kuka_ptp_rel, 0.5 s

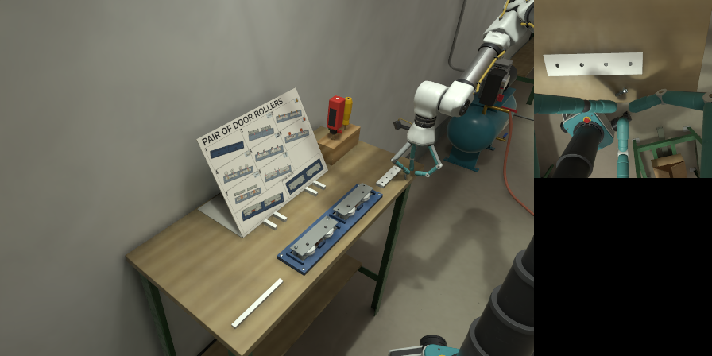R joints 59 94 -109 138 50 -57 -154, 257 -406 7, 0 0 -100, -87 -50 0, 17, tips 0 -15 168, 13 7 168, -13 8 167. Torso joints 482. Base. Camera 490 732 801, 18 -78 -60, -98 -21 -1

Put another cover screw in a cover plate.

PTP_REL {A1 -0.79, A2 -3.04, A3 -0.09, A4 -5.04, A5 0.62, A6 2.42, A7 -0.97}
GRIP(17.5)
